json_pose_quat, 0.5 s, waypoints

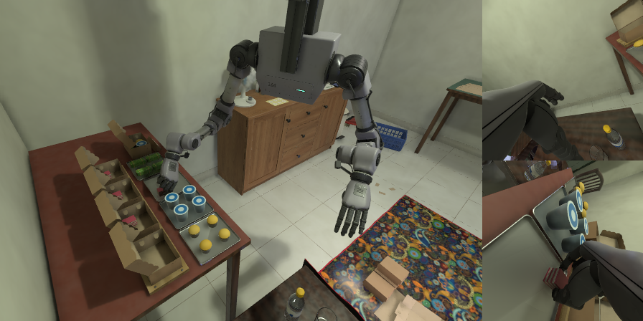R 486 -377 828, 42 -42 -80, 61 79 -9, 13, tips 15 28 124, 22 68 125, 5 43 71, -11 40 64, -27 38 57. L 420 340 956, 18 0 -98, -98 0 -18, 96, tips 15 12 123, 26 -105 124, 5 -106 125, -16 -106 122, -40 -102 103. Base. Camera 1064 248 1583, -74 -33 -59, -44 90 5
{"right": {"position": [0.486, -0.377, 0.828], "rotation": [0.281, 0.293, 0.903, -0.143], "gripper": 0.013, "thumb": [0.015, 0.028, 0.124], "index": [0.022, 0.068, 0.125], "middle": [0.005, 0.043, 0.071], "ring": [-0.011, 0.040, 0.064], "little": [-0.027, 0.038, 0.057]}, "left": {"position": [0.420, 0.340, 0.956], "rotation": [0.064, -0.705, 0.703, -0.062], "gripper": 0.096, "thumb": [0.015, 0.012, 0.123], "index": [0.026, -0.105, 0.124], "middle": [0.005, -0.106, 0.125], "ring": [-0.016, -0.106, 0.122], "little": [-0.040, -0.102, 0.103]}, "base": [0.000, 0.000, 0.000]}

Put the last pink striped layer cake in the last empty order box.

{"right": {"position": [0.491, -0.373, 0.852], "gripper": 0.010, "thumb": [0.016, 0.030, 0.124], "index": [0.022, 0.066, 0.125], "ring": [-0.011, 0.040, 0.063]}}
